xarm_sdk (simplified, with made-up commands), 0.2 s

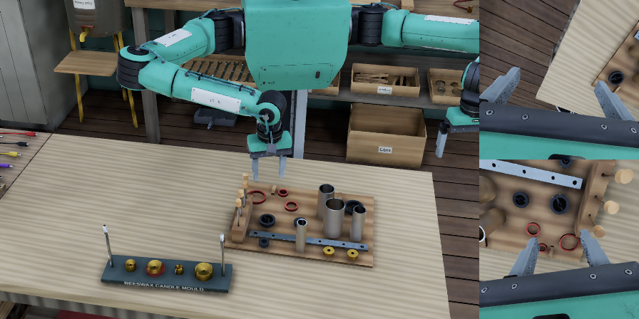R 551 -134 952, 1 0 -100, 10 -99 0, 61. L 622 356 1048, 0 0 -100, 0 -100 0, 110. Camera 1808 -307 1923, -81 6 -59, 8 100 -1
right.set_servo_cartesian([551.5, -134.4, 952.2, 179.9, -0.3, 5.8])
right.set_gripper_position(471)
left.set_servo_cartesian([622.4, 356.4, 1047.9, 180.0, 0.2, 0.0])
left.set_gripper_position(850)

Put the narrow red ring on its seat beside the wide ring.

right.set_servo_cartesian([528.5, -94.1, 925.1, 180.4, -0.5, 6.7])
left.set_servo_cartesian([622.4, 356.3, 1047.9, 179.9, 0.1, 0.0])
